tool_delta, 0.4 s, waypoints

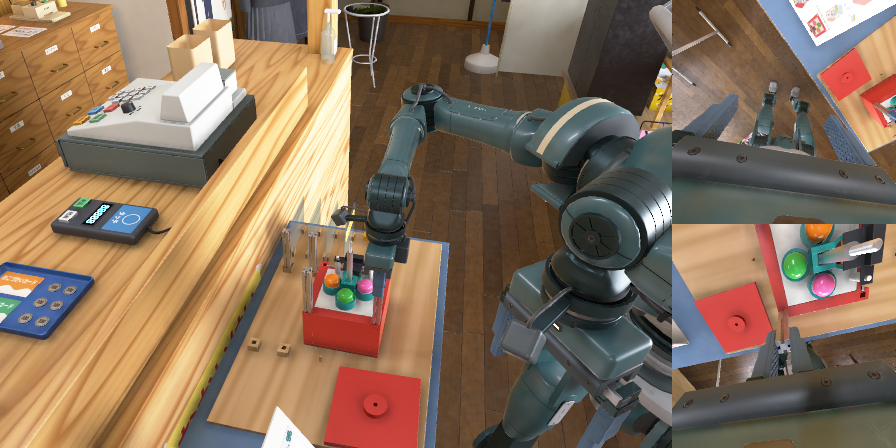R 86 668 682, -1 100 0, 23 0 97, 15. L 205 428 296, 0 100 0, -42 0 91, 110. Base. Camera 876, 0 61 79, 100 -1 0

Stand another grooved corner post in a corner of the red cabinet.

R500500500501499499515 L500500500 B500500500
